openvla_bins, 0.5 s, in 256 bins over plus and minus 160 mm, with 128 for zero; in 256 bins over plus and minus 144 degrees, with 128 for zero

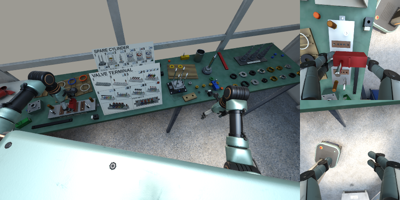R 365 93 716, 0 51 86, 98 -17 10, 88, tips 0 -53 146, 12 52 147, -12 52 147. L -486 25 750, 1 52 86, 21 84 -51, 71, tips 0 44 146, 12 -44 147, -12 -44 147. Base. Camera 788, 0 -51 -86

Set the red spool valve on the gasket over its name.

128 128 128 128 128 128 178 128 128 128 128 128 128 128 128 128 68 134 165 128 128 128 114 128 128 128 128 128 128 128 128 128 128 128 128
